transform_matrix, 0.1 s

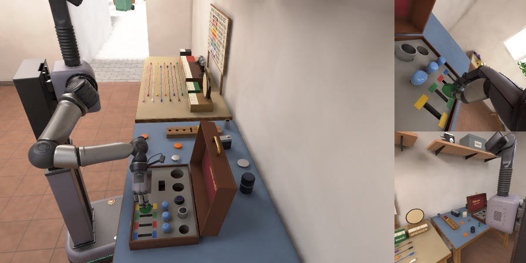R 219 -534 93, -2 -21 -98, -24 -95 21, 3, tips 13 31 104, 20 46 106, 5 47 105, -9 36 47. Base. Camera 153 -1141 803, 32 77 -56, 93 -36 4
matrix: 0.971 -0.238 -0.020 0.219 -0.236 -0.949 -0.209 -0.534 0.031 0.208 -0.978 0.093; gripper: 0.003; thumb: 0.013 0.031 0.104; index: 0.020 0.046 0.106; middle: 0.005 0.047 0.105; ring: -0.009 0.036 0.047
base: 0.000 0.000 0.000

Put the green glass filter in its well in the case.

matrix: 0.962 -0.270 -0.029 0.219 -0.269 -0.930 -0.251 -0.534 0.041 0.249 -0.968 0.080; gripper: 0.000; thumb: 0.014 0.043 0.100; index: 0.018 0.038 0.103; middle: 0.005 0.042 0.102
base: 0.000 0.000 0.001
